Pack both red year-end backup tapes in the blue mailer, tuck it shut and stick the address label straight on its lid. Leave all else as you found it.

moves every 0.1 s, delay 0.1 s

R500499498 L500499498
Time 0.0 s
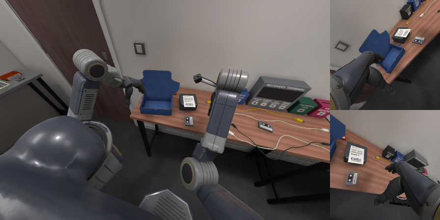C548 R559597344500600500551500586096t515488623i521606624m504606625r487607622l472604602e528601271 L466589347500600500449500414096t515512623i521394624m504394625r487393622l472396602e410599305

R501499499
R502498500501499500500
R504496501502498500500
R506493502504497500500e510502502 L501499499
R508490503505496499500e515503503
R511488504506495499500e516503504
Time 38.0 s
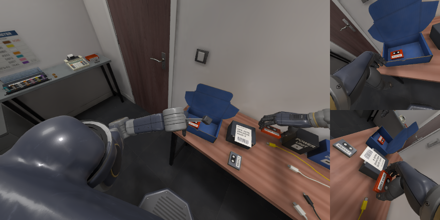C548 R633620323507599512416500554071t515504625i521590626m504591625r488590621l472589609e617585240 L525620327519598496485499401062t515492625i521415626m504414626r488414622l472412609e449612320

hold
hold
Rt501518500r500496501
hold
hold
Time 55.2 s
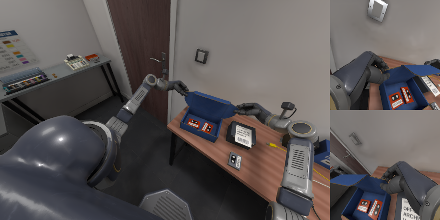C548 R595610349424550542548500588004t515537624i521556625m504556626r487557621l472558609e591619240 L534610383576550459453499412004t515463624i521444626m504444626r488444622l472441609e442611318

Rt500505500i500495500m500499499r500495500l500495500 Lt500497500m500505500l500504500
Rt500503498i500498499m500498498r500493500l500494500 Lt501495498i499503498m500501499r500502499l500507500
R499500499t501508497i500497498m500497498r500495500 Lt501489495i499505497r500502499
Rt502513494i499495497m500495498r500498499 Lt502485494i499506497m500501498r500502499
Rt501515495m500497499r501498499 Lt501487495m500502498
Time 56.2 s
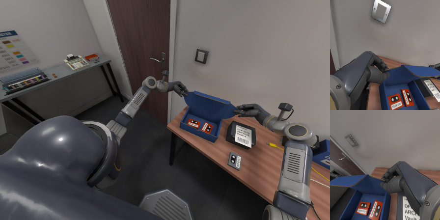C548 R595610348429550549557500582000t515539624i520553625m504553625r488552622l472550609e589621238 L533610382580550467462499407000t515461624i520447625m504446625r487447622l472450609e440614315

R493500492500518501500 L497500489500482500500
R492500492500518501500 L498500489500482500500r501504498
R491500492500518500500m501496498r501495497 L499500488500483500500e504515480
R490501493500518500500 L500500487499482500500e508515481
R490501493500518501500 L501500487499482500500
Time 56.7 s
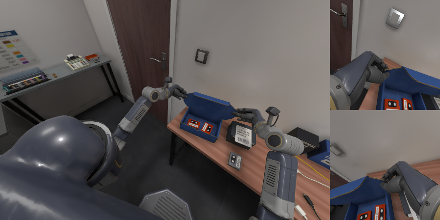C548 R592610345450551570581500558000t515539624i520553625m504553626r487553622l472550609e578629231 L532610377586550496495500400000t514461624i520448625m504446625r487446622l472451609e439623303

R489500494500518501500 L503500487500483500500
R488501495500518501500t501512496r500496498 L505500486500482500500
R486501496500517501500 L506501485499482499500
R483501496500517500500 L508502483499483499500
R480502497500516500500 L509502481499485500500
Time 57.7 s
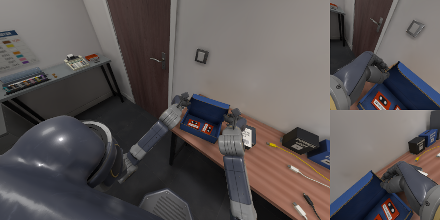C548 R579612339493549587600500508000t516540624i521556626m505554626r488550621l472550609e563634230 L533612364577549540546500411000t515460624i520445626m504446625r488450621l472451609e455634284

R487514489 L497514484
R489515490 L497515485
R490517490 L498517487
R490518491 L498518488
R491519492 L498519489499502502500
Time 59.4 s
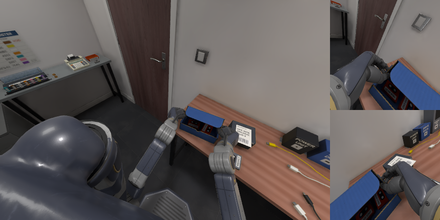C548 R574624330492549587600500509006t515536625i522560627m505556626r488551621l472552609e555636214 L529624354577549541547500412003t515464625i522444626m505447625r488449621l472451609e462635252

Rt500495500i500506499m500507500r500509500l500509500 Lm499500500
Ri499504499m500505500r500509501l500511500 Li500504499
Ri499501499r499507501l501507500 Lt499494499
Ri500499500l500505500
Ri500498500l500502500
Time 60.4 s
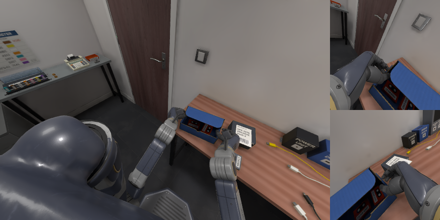C548 R572624324491551585599498512016t515531625i521563626m505563626r487563622l472565609e553636209 L529624354577549541547500412004t516465625i522445626m504447625r488449621l472451609e462635252

R509486483492489492500t500497500i500503500m499503500r500504500l500503500
R508483489492488491500t500488500i500512500m499512500r500510500l500511500
R505481494492488491500i500511500r500511500l500511500
R501478498491488490500
R499476501491488490500
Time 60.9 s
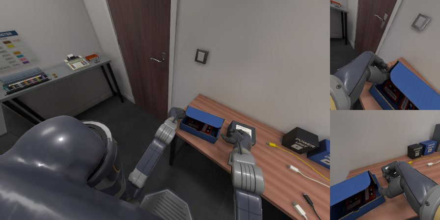C548 R575616317483565574593486533037t515521625i521573626m504573626r487573622l472576609e552636208 L529624354577549541547500412004t516465625i522445626m504447625r488449621l472451609e462635252

R498476503492488491500
R496477504492488491500e526495536
R493478506491488490500e529491538
R490480509491488490500
R485483514492488491500
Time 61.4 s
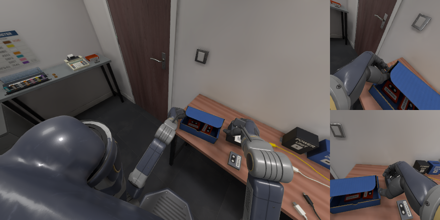C548 R573604319482580558579478556040t515519625i521574626m503575626r487575622l472577609e564634227 L529624354577549541547500412004t516465625i522445626m504447625r488449621l472451609e462635252

R480487518492488491500
R473492524492489491500
R466496529492489492500
R462498532493489492500
R462500533493489492500
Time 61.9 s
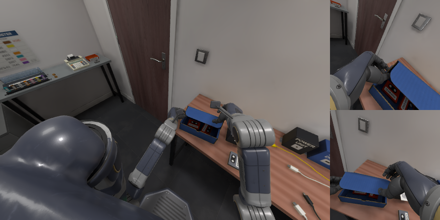C548 R559599331485590540561476576040t515519625i521574626m503575626r487575622l472577609e572624249 L529624354577549541547500412004t516465625i522445626m504447625r488449621l472451609e462635251

R466503530494490492500
R472505525495492494500
R485510515497496497500
R496513506
R500509500501499500500
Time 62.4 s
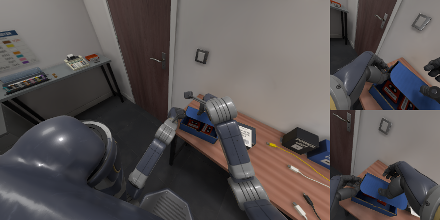C548 R545603344491595529547478586040t515519625i521574626m503575626r487575622l472577609e570616262 L529624354577549541547500412004t516465625i522445626m504447625r488449621l472451609e462635251

hold
R500500499
hold
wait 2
R500502500500501500500 Lt499497499i500502499
R501505500 Lt500501500i500501500
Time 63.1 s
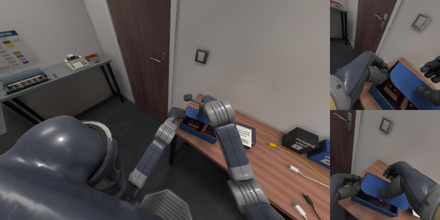C548 R545605344490595530546478586040t515519625i521574626m503575626r487575622l472577609e569617260 L529624354577549541547500412004t516465625i522445626m504447625r488449621l472451609e462635251

R501506501 Lt500502500i500498500m500498500r500498500l500498500
R501505501500501500500 L501504498t500503500i500497500m500497500r500497500l500497500
L497503494t500503500i500496500m500495500r500495500l500495500
L493502489t500499500i499500500m500499500r500499500l500499500
R499500498 L487502489499504501500t500506499i500492499m500492500r500491500l499490500
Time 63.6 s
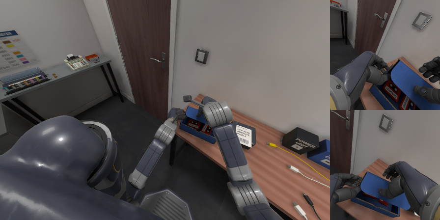C548 R545607345491595530548478585040t515519625i521574626m503575626r487575622l472577609e569618259 L528625353577550540546500411011t516468625i522441626m504444625r488446621l472448609e463634249

Rt500501500 L481502493499507504500t499505499i500492499m500491500r500491500l499489500
L482502504498510506500i500493499r500491500l500487500
L489502516498513507500r500494500l501492500
L503503525498513507500l501495500
L517504530498512507500
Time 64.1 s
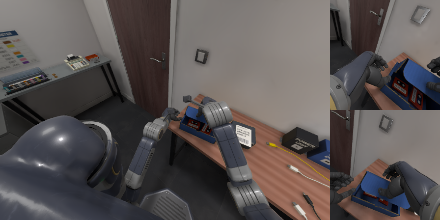C548 R545607345491595530548478585040t515520625i521574626m503575626r487575622l472577609e569618259 L521627353578557527532500405024t515473624i522433625m504434625r488435621l472433609e463635250

Rt501500500 L522504531498511507500
L521504528498510506500
L516503519499507504500t500499500
L509503509500503502500
L505505502
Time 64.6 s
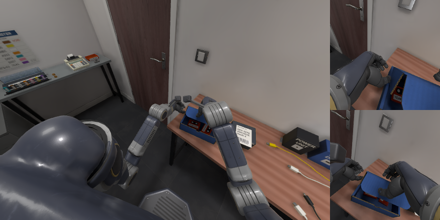C548 R545607345491595530548478585040t515519625i521574626m503575626r487575622l472577609e569618258 L530629368574566509513499401025t515473624i522433625m504434625r488433621l473431609e457635280

R500500498 L503507499
R500505498503500498500t500500499 L502509499500500500500t500501500
R500510497505500497500 L501508499
R500514498506500497500e502512483 L501507498
R502516500507500497500m501500499 Lt497503501
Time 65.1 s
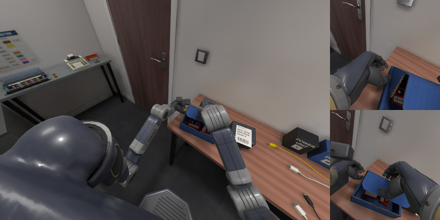C548 R545609345493594533547473584039t515520624i521574626m503575626r487575622l472577609e569621256 L532632369574566509512499401023t517471624i522433625m504434625r488433621l473431609e457635280

R502518501505500497500
R501517501t499499501 Lt495504501
R501516500503500498500m500499500 Lt494504501
R500514498504500498500i500499499m499500500l500498500 Lt493505501
R499509498503500498500t500505499i500496499m500499500l500494500 Lt492505501
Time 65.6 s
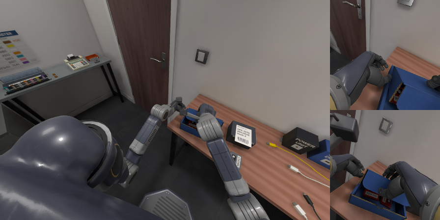C548 R546617345497591542545464582041t515519624i521574626m504575625r487575622l472577609e569626247 L532633369574566509512499401022t519471624i522433625m504434625r488433621l473431609e457635280

R500505499t500507499r500499500 Lt491506501
R501503500i500497500 Lt491506501
Ri500497500m500498500 Lt490506500
Rt500504500 Lt490507500
R501503500t500502500i500499500m500499500 Lt489507500
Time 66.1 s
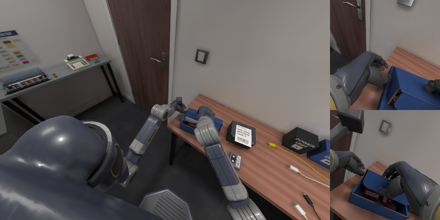C548 R545619345499590544544460580038t515521624i521572625m504575625r487575622l472571609e568628245 L532633369575566509512499401022t518471624i522433625m504434625r488433621l473431609e457635281

R500507498503501499500t500501500
R500512496507501496500t500501500 Lt488507500
R499515495509500495500m500500501
R499515495509500495500t500501500i500501500 Lt488508500
R498514494506500496500m500501500 Lt487508501
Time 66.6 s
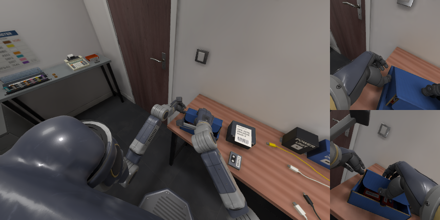C548 R545622344503585553543451576038t516519624i521572625m504574625r487575622l472571609e566631237 L532632369575566509512500401023t517471624i522433625m504434625r488433621l473431609e457635281

R498512495501501499500t499500500 Lt487509501
R499509496494501503500t500501500i500499500m500499500
R500507497487501505500t500500499i500499500m500499500r500499500l500501500 Lt487509500
R501505498483502506500t501500500i500501500m500501500r500501500l500503500 Lt486509500
R501506497482502506500t500497500i500503500m500502500r500503500l500504500 L500506498
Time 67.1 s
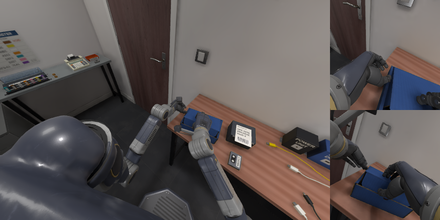C548 R543626341503587550543454577042t515518624i521573625m505577625r487576622l472571609e565632235 L532632369575566509512500401023t517471625i522433625m504434625r488433621l473431609e457635281

R500508496484501506500t500496500i500505500m500502500r500504500l500504500 L500501498
R499511496487500506500i500503500l500503500 L498496499t486509499
R500512497492500504500m499500500 L493490501
R500512497496501502500 L488486503
R500512497 L487485504t505497500
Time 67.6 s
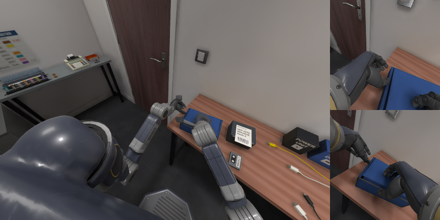C548 R543630339496596528547477585049t516514624i521577625m505581625r487580622l472576609e566628243 L530630369574567508512499401030t505479624i522433625m504434625r488433621l473431609e456635282

R500511497m499498500 L489489504t510493500
L494494502t510493500
R501505498m499496500 L498497500t506496500
hold
Rm499495501
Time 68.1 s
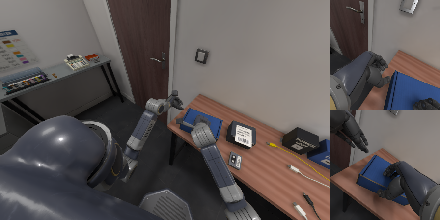C548 R543634339495596527548478585050t516514624i521577625m505582625r487580622l472576609e566629242 L526625371574567509512499401025t514473624i522433625m504434625r488433621l473431609e456634284

R501502498 L500500499501501501500t500498500i499502500m500502500r500502500l500502500
R501496498 L500499500501504502500t501495499i499503499m500501500
R501489499t499504500i500496500m499494499r500496500l500496500e505495510 L499498500502508503500t500498500i500502500m500501500
R501479501502500499500t499512500i500489500m500489499r500488500l500489500 L497498501503513504500t501494499i500503500m500501500
R503474503505501496500t500512500i500488500m500487499r500488500l501495500 L495498501503516505500t500501501i500500501
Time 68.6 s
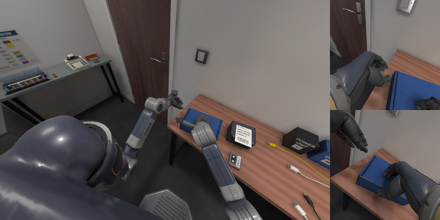C548 R543631339495596526548479585046t515515624i521576625m504577626r487579622l472576609e567628244 L526625371573569505506501400019t515470624i521436625m504435625r488435621l473433609e455634286

R508475502508501492500t500511500i500493500m500489500r500488500l501495500 L495497501503516506500t500495499i500502499m500502500e488492519
R515479497511502489500t500503500i500496500m500496500r500494500l500497500 L496497501504516506500t499503501i500499500m500500501
R525488484511502490500t500502500i500498500m500498500l500497500 L496497501504517506500m500499500
R534496471510501491500i500499500 L497497500504517505500
R538500464509501492500t501510497i500495498m500497499 L496497500504516505500
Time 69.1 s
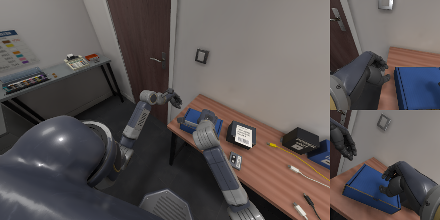C548 R550620337510591541545459579022t515528624i521564625m504565625r487564622l472566609e568629240 L523624372564576488474507404018t515469624i521436625m504436625r488435621l473433609e450629295

R537501462508501493500t500502500i500499500m501500500 L496497500503516506500
R536502463507501493500t501509498i500495499m500498500 L496497501503516506500
R537503464507501493500t499497502i500502501m500501501 L497497501504516506500
R537503464508501493500t500503500i500499500m500498500 L497497501504516505500
R537503464508501493500t499495501i500503501m500501500 L497497501504516505500
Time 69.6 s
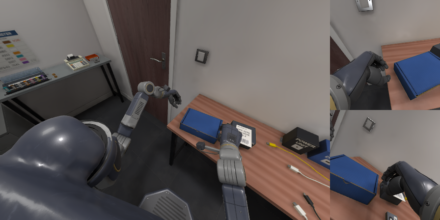C548 R571620319522581554539442571011t516535623i521560624m504563625r487564622l472566609e550636206 L520623373549584476445508417020t515471625i521436625m504435625r488435621l473433609e446623306

R537503464508502493500 L496497501504516506500
R535505467507502493500 L497498500503517506500
R529511479505501494500 L497498500503517506500e497482519
R523517493503501496500 L497497500504516506500
R515518503 L497497501504516506500
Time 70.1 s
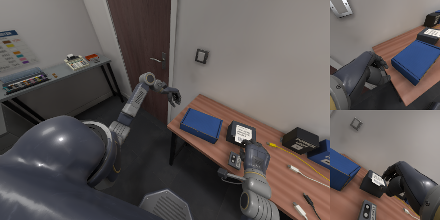C548 R591623303533570564533428561018t515530624i521563625m504563625r487564622l472566609e533629187 L518623373531590469420506440020t515471625i521436625m504435625r488435621l473433609e444614317

R507515506 L497498500503516505500
R503508504 L497498500503513504500
L498498499503510504500
hold
L500499499500502501500
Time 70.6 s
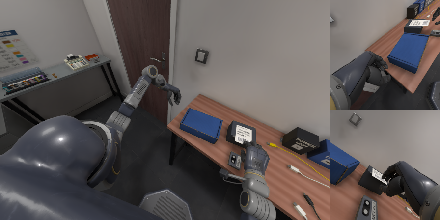C548 R595629305534569564532427561018t515530624i521563625m504563625r487564622l472566609e535630188 L515622374513594468407501463020t515471625i521436625m504435625r488435621l473433609e445606324

hold
L500499499
hold
hold
R502503503501499500500
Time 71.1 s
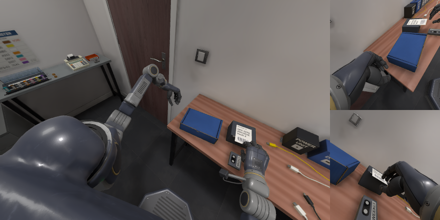C548 R595629305534569564532427561018t515530624i521563625m504563625r487564622l472566609e535630188 L515622374512594468406500465020t515471625i521436625m504435625r488435621l473433609e446606325

R504506507
R506506510
R507504512
R507501512
R506499509
